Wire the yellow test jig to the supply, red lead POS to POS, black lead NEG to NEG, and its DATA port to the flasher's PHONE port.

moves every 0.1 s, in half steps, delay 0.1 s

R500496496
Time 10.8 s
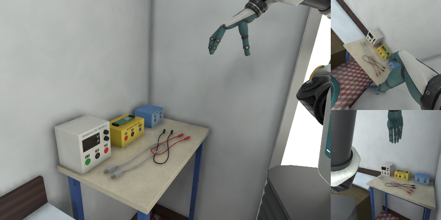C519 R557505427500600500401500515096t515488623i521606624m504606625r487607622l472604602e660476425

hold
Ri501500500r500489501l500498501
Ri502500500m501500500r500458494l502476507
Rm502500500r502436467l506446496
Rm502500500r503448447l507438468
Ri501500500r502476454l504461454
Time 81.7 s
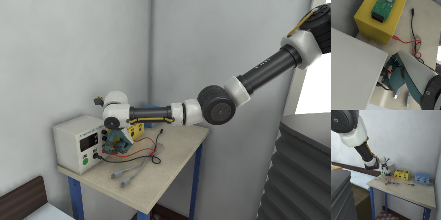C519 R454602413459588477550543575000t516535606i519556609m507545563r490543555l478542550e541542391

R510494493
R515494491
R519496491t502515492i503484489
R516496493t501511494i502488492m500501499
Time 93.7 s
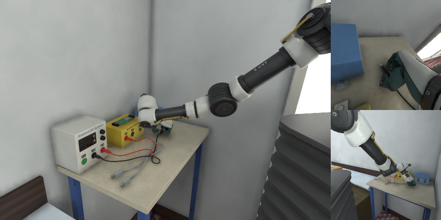C519 R501610480486593533593500538012t517528607i518566608m506543574r490540566l478539560e554546419

hold
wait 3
R504494498
hold
hold
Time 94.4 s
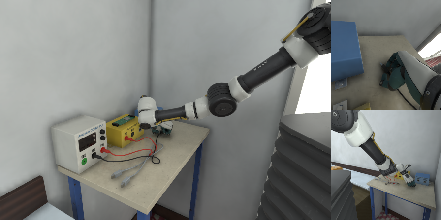C519 R501610479486593533593500538012t517528607i518566608m506543574r490540566l478539560e555546419

hold
R506496500t500505500i500494500
hold
R506494500
Ri501494500
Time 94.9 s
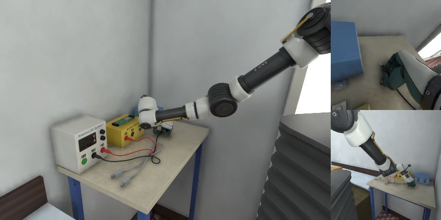C519 R502610480486593533593500538005t517532607i518561608m506543574r490540566l478539560e555546419

Rt500501500i501494500
Rt500498500
Rt501502498i501497497l501500499
Rt502510494i502491493m500500497r500500498l501501498
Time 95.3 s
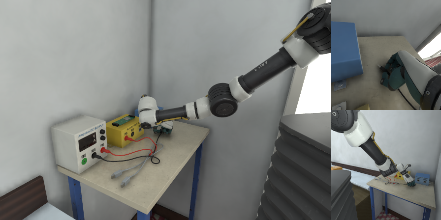C519 R502610480486593533593500538004t517531607i519556608m506543574r490540566l479539560e555546419

Rt502517491i503486490r500500497l501500497
Rt502517491i503486491m500500497l501500497
Rt502519489i503484490m500500497r500500497l501500497
Rm500500497r500500497
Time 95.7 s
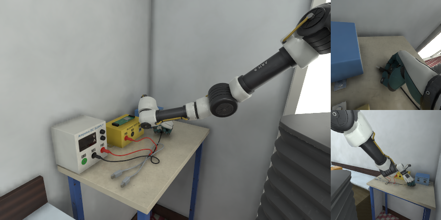C519 R502610480486593533593500538001t518534606i519556607m506543571r490540563l479539556e555546419

Rt502519488i504483490m500500497l500500498
R502488496500498500500m500500497r500500497l500500498
R499474490498492502500
R497460480496484504500t502520487m500500497r500501497l500501498
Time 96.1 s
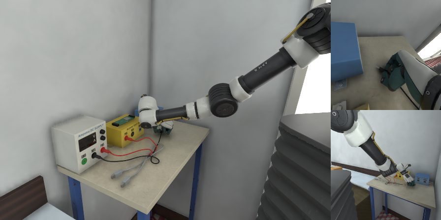C519 R502608479485593533592501540001t518534607i519555608m506543567r491540559l479539554e557547420

R491452465495472508500
R488456449493466509500
R486466441491462511500m500501498r499501499l500501499
R483478439491462511500
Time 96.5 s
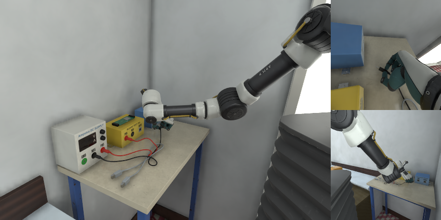C519 R499600470474593524582508557001t518534607i519555608m506544564r490541557l479540552e569552425

R481484439491460511500
R479488437489460511500t502520486m500501499r500501499l500501499
R479490437489460511500
R479494437491462511500
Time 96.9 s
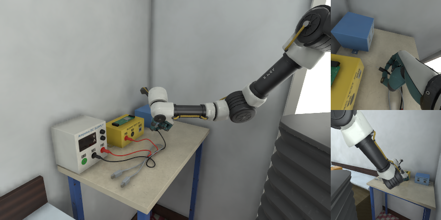C519 R494598458463592510563518576001t518534607i519555608m506545563r490542556l478542551e576555426

R477498438491462511500
R472506442491464511500
R466520450493468509500
R464522469494478506500
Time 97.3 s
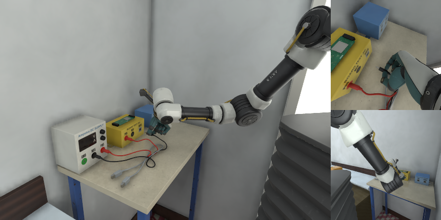C519 R488600447456590495542525587001t518534607i519555608m506545563r490542556l478542551e580557424

R465512491
R472500506
hold
hold
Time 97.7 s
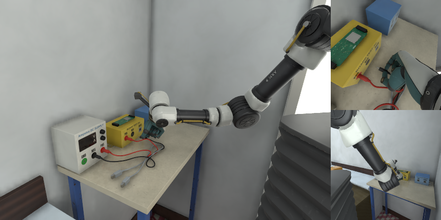C519 R483602446455589492538527589001t518534607i519555608m506545563r490542556l478542551e576557421

hold
hold
hold
hold
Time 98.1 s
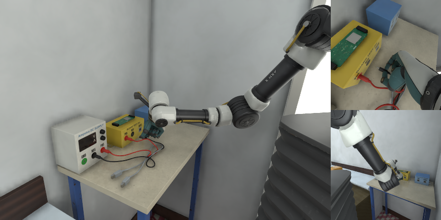C519 R483602446455589492538527589001t518534607i519555608m506545563r490542556l478542551e576557421

hold
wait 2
R490496503502502502500
R481494507502506504500
R473494512
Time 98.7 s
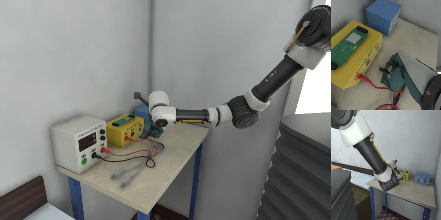C519 R482602447454589493538527588001t518534607i519555608m506545563r490542556l478542551e574557420

R475494512
R479496510
R484496507
R492496505
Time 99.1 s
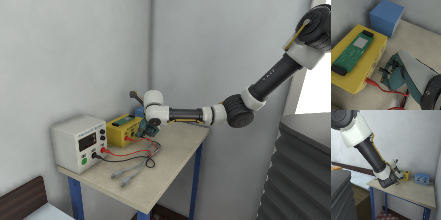C519 R477602449454588494540527588001t518534607i519555608m506545563r490542556l478542551e569556419

hold
R500496500
hold
hold
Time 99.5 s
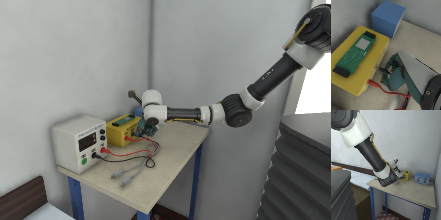C519 R476602450454588494540527588001t518534607i519555608m506545563r490542556l478542551e569555419

hold
hold
hold
hold
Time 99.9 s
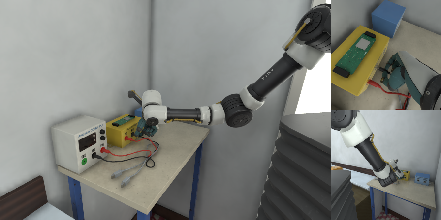C519 R476602450453588494540527588001t518534607i519556608m506545563r490542556l478542551e569555419

hold
hold
R492496501t501522483i504481486r500501500
R484494503t502524481i505479484
R474492506t502525481i505478484
